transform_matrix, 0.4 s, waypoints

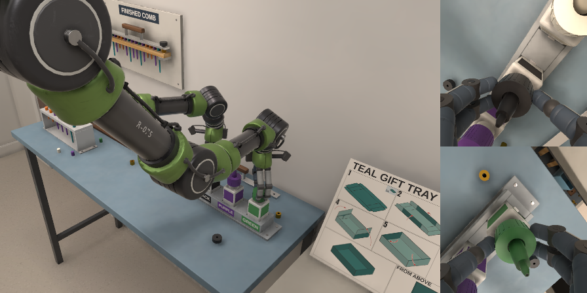R 668 -146 127, -12 -14 -98, -63 -76 18, 36, tips 0 -27 145, 12 26 147, -12 26 146. L 669 53 128, -23 -11 -97, 86 44 -25, 37, tips 0 28 145, 12 -26 147, -12 -26 147. Base. Camera -93 -639 804, 65 56 -50, 66 -75 3
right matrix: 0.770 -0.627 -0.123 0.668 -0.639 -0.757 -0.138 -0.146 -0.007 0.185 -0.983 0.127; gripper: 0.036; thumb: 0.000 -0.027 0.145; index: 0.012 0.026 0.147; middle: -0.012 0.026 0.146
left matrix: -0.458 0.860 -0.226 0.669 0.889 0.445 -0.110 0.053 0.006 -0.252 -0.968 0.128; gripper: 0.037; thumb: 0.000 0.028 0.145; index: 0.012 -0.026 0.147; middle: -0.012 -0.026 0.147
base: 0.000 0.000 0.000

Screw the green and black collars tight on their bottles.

right matrix: 0.468 -0.870 -0.155 0.670 -0.884 -0.461 -0.080 -0.146 -0.001 0.174 -0.985 0.125; gripper: 0.022; thumb: 0.000 -0.023 0.144; index: 0.012 0.021 0.145; middle: -0.012 0.022 0.146
left matrix: -0.082 0.969 -0.233 0.670 0.997 0.080 -0.017 0.053 0.002 -0.234 -0.972 0.125; gripper: 0.022; thumb: 0.000 0.023 0.145; index: 0.012 -0.022 0.145; middle: -0.012 -0.021 0.146
